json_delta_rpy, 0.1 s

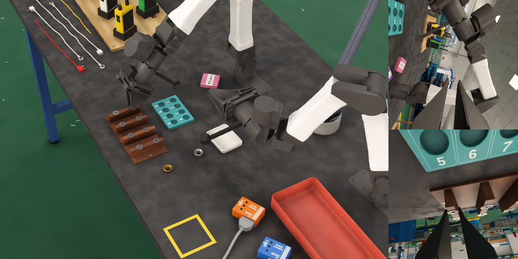R 444 -343 890, 64 -8 -76, 12 99 -1, 18. L 314 -130 1030, -12 -99 4, 11 3 99, 15. Camera 1095 893 2207, -40 -57 -71, -82 57 1

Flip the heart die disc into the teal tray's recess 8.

{"right": {"position": {"x": -2.7, "y": 0.3, "z": 5.2}, "rotation": {"roll": 0.0, "pitch": -0.1, "yaw": 2.1}, "grip": 0.22}}
